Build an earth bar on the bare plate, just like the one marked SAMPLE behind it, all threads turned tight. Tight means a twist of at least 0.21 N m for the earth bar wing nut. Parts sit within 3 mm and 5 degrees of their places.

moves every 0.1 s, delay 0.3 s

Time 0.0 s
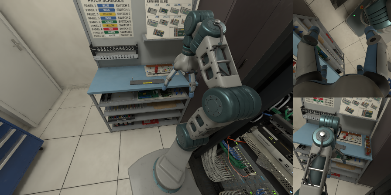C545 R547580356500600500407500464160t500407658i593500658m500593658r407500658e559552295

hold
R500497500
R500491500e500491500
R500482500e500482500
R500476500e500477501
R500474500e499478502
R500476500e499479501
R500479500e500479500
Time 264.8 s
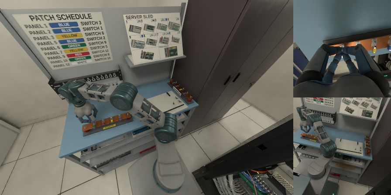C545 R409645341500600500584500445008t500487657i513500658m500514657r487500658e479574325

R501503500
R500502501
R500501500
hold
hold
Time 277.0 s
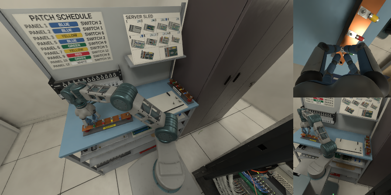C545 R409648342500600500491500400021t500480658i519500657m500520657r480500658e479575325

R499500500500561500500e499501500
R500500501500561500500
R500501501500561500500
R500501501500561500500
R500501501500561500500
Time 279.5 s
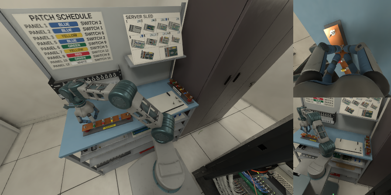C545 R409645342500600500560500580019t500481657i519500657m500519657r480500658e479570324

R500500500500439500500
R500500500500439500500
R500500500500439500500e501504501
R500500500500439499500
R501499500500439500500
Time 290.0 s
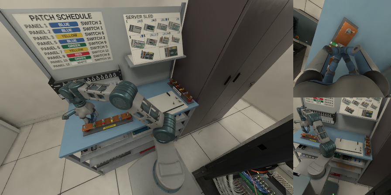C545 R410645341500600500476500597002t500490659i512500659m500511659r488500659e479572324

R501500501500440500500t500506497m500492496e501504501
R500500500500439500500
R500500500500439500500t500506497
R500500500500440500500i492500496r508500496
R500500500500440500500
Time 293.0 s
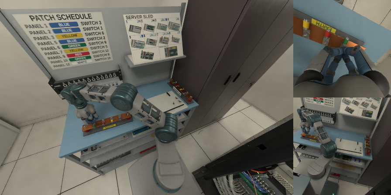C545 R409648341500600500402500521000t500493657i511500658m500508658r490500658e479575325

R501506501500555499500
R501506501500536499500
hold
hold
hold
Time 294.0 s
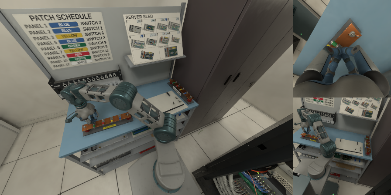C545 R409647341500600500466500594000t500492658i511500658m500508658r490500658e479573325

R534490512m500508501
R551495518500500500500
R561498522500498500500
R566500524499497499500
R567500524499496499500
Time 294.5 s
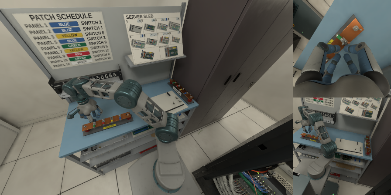C545 R417641344500600500466500594023t500479657i521500657m500521657r479500657e487570325

R567500524500495499500
R566499524500494500500
R566499524500493500500
R567500524500492499500
R567500524500492499500
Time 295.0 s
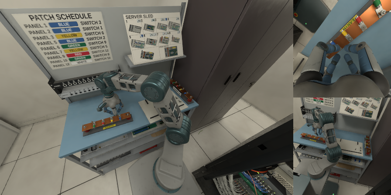C545 R454640358500600500459499591025t500478657i522500657m500522657r478500657e520559325

R566500524499492499500
R566500524500491499500e533501494
R566500524500491499500e531502494
R567500524500492500500
R566500525500492500500
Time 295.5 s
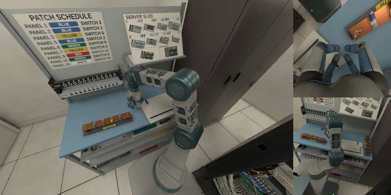C545 R486640370499600500447500585025t500478657i522500657m500522657r478500657e537556322

R566500524500492499500
R566500523500493499500
R566500524500495499500
R566500525501496499500
R566500524501497499500
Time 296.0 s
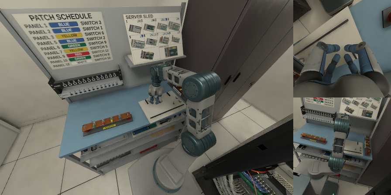C545 R525640384499600500434500575025t500478657i522500657m500522657r478500657e554556321

R562502523500498500500
R545509517500499500500
R526515510
R510512504
R502504501501500499500
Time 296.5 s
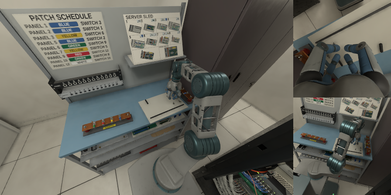C545 R560641396499600499429500571025t500478657i522500657m500522657r478500657e564560327

hold
hold
hold
hold
R500500500
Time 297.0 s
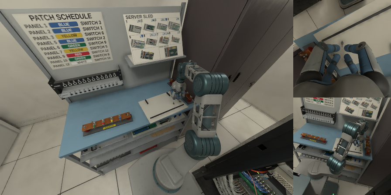C545 R564645398500600500429500570025t500478657i522500657m500522657r478500657e565561328

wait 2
R500514500500501500500e503506502
R500527500
R500530500500501500500
R499527501
R500522500
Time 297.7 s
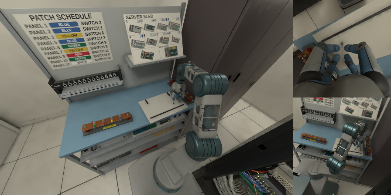C545 R564649398500600500430500571025t500478657i522500657m500522657r478500657e566562329

R500517500
R500512500
R500508500
R500505500
R500503500
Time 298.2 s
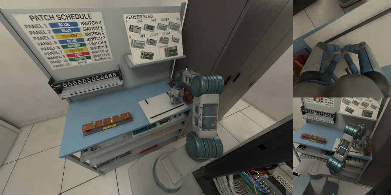C545 R564661398500600499430500571025t500478657i522500657m500522657r478500657e566565332

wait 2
R500500500
hold
Rt500505500i495500500m500495500r505500500
hold
Rt500505500m500495500
Rt500505500i495500500m500495500r505500500
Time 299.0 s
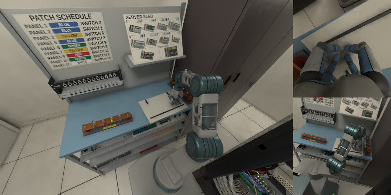C545 R564663398500600500430500571025t500478657i522500657m500522657r478500657e566566333

Rt500505500i495500500m500495500r505500500
Rt500505500m500495500r505500500
Ri495500500m500495500r505500500
Rt500502499i497500498m500496498r503500498
Rt500504497i494500496m500494496r505500496
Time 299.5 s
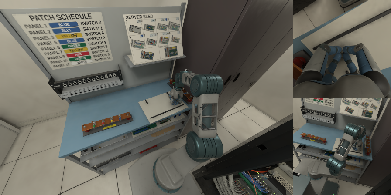C545 R564663398500600500430500571011t500485658i515500657m500515658r485500657e566566333

Ri495500496
Ri495500497r505500497
hold
hold
R500497500
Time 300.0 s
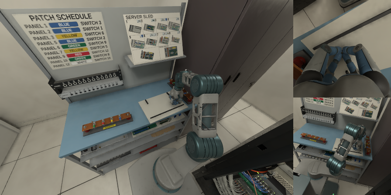C545 R564663398500600500430500571008t500487657i514500657m500514657r487500657e566566333

R500491499
R499476499
R495462498500499500500
R480454493500491500500
R463457487500482500500
R447471481500474500500
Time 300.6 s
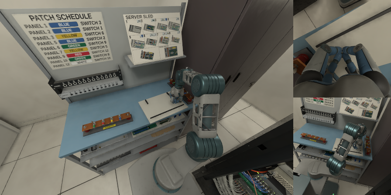C545 R564656398500600500430500571008t500487657i514500657m500514657r487500657e565564331

R439486478499467500500
R435495477499460500500
R434499477499455500500e481499493
R435500476500451500500
R436500476500448500500
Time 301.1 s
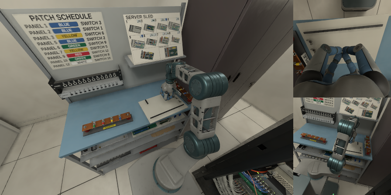C545 R539641389500600500406500535008t500487657i514500657m500514657r487500657e559557322

R435500477499445500500
R435501477499443500500
R435500477499443501500
R435500476500443501500
R435500477500444501500
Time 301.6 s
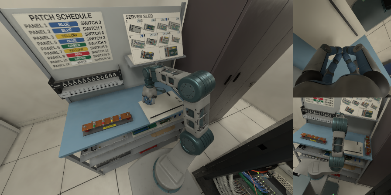C545 R501640375501600500424501435008t500487657i514500657m500514657r487500657e544556320

R435500477500446500500e464509508
R435500477500449500500e461511507
R436500476500453501500e459510506
R435500476500458501500e456510505
R435500477500463501500e452512505
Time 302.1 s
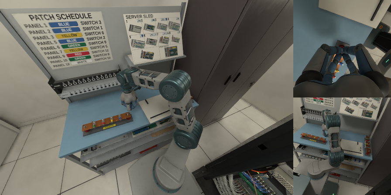C545 R470640364501600500506500400008t500487657i514500657m500514657r487500657e530558323

R435500477500470501500e452516503
R439501478500477501500e450516502
R453502483500488500500
R468503488500496501500
R485502494
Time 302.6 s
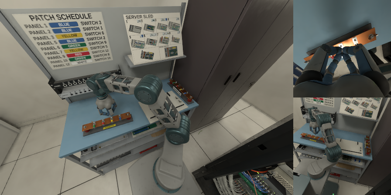C545 R435640351500600500568499427008t500487657i514500657m500514657r487500657e505565326

hold
R500500501
hold
R500500500
hold
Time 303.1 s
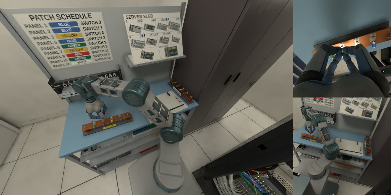C545 R424641347500600500573500432008t500487657i514500657m500514657r487500657e492569326

hold
R500508500500490500500
R499516500500481500500
R499516500500485500500
R500510500
R500505500
R500504500
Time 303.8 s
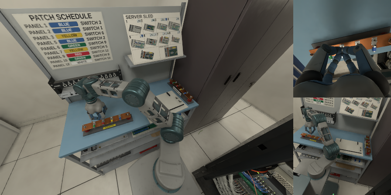C545 R423645347500600500582500442008t500487657i514500657m500514657r487500657e492570326

R500503500
R501502500t500503499i496500498r504500499
hold
hold
hold
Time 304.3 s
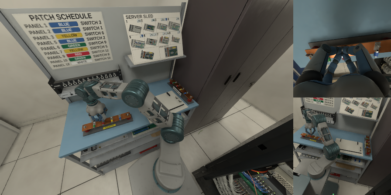C545 R423648347500600500585500447008t500487657i514500657m500514657r487500657e491571326

Rt500502499i498500499m500497499r502500499
Rt500500499i499500500m500499500r500500499
Rt500498500i502500500m500502500r498500500
Rt500496500i504500500m500504500r496500500
Rt500496500i505500499m500505499r495500500
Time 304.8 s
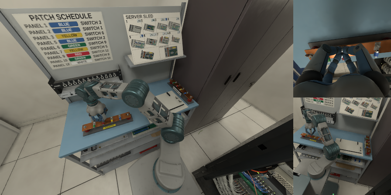C545 R423648347500600500584500447008t500487657i514500657m500514657r487500657e492571326

Ri504500500
Rt500497500i502500500m500502500
hold
R500499500
R500497500
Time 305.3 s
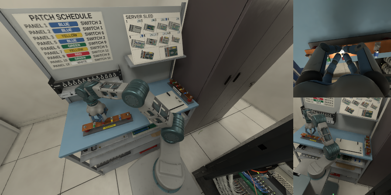C545 R423648347500600500584500447017t500482657i518500657m500518657r482500657e492571326

R500497500500513500500
R500498500500537500500
R500500500500553499500i501500501e499501500
R500500500500559499500
R500500500500560500500
R500500500500560500500
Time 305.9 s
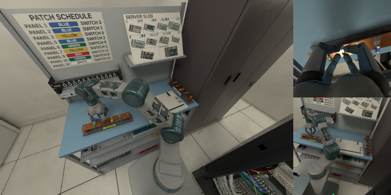C545 R423647347500600500569500428020t500480657i519500657m500519657r481500657e492570326

R500500500500560500500e500500500
R499501500500560500500
R499500500500560500500
R499500500500560500500e499501500
R500500501500560500500t500501500
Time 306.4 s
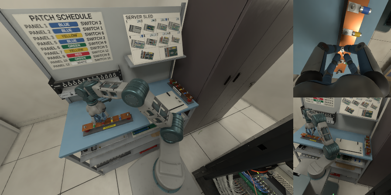C545 R423648347500600500468500405020t500480657i520500658m500520658r481500657e492570326

R501500501500560500500
R500501500500559500500
R500500500500559500500
R500500500500560500500t500502500e500501500
R500500500499560500500
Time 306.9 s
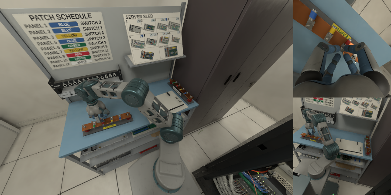C545 R423647347500600500401500486021t500480658i520500658m500520658r481500657e491570326

R500500500499560500500
R500501501500560500500
R500500500500560500500e502501500
R500500500500560500500
R500500501500560500500
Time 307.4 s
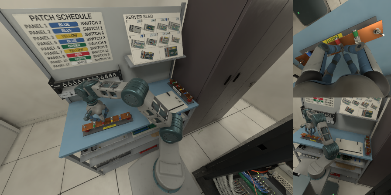C545 R423648347500600500443500582021t500480658i520500658m500520658r481500657e491569326

R500501500500560500500
R500500500500560500500t500501499
R500500501500560500500t500501499e501500500
R500500500500559500500
R500500500500559500500
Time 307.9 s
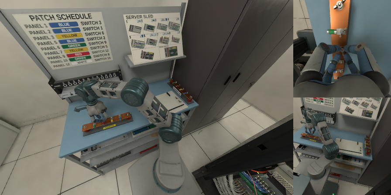C545 R423648347500600500556500583020t500481658i520500658m500520658r481500657e491568326

R500497500500537500500t500501499m500498499
R500491500500498500500
R501489500501465500500
R500494500501447500500t500499500m500500501e501503499
R500499500500440500500t500499501m500501501
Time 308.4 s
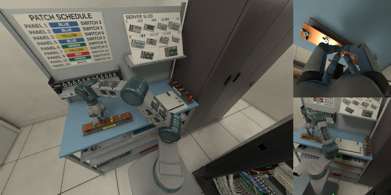C545 R423647347500600499599500511020t500481657i520500658m500520658r481500657e491568326

R501501501500439500500
R500500500500439500500
R500500500500439500500
R500500500500439500500
R500500500500439500500e499504501
